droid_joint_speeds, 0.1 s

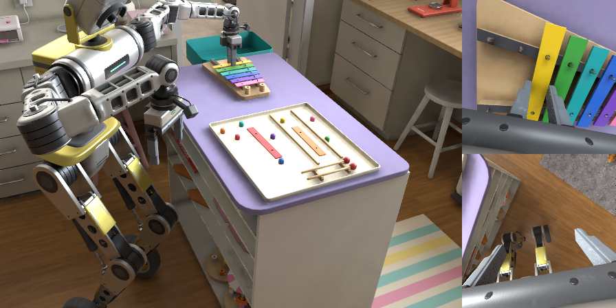R joints 111 50 -91 118 -71 97 -111, 363 -176 1019, 0 0 -100, 0 -100 0, 110. L joints 98 107 -111 54 -78 79 -7, 152 735 831, 8 -7 -99, 73 -68 11, 25. Torso joints 359. Base. Camera 902 -1056 1719, -31 76 -58, 92 40 2

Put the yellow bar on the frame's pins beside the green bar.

[0.00, 0.00, 0.00, 0.00, 0.00, 0.00, 0.00, 0.00, 0.00, 0.00, 0.00, 0.00, 0.00, 0.00, 0.00, 1.00, 0.000, 0.000, 0.000, 0.00]
